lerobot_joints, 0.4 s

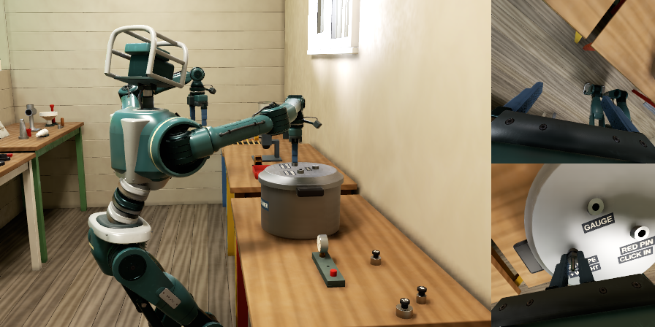R joints 103 12 -96 59 -78 94 -100, 569 -67 252, 0 0 -100, -54 -84 0, 17. L joints 152 69 -133 92 110 -106 18, 401 440 350, 0 0 -100, 0 -100 0, 110. Torso joints 331. Base. Camera -506 -1622 629, 47 86 -20, 87 -49 -1
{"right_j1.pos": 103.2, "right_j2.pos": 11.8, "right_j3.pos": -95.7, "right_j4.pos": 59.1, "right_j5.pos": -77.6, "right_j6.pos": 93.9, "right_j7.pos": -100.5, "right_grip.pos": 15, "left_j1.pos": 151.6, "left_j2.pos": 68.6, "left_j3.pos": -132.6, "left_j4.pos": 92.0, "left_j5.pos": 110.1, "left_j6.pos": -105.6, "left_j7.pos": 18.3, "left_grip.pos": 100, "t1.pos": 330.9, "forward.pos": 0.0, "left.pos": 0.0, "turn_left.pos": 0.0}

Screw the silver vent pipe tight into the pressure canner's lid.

{"right_j1.pos": 104.9, "right_j2.pos": 11.7, "right_j3.pos": -99.2, "right_j4.pos": 59.4, "right_j5.pos": -74.6, "right_j6.pos": 92.3, "right_j7.pos": -50.4, "right_grip.pos": 0, "left_j1.pos": 151.6, "left_j2.pos": 68.6, "left_j3.pos": -132.6, "left_j4.pos": 92.2, "left_j5.pos": 110.1, "left_j6.pos": -105.6, "left_j7.pos": 18.4, "left_grip.pos": 100, "t1.pos": 331.6, "forward.pos": -0.1, "left.pos": -0.2, "turn_left.pos": 0.0}
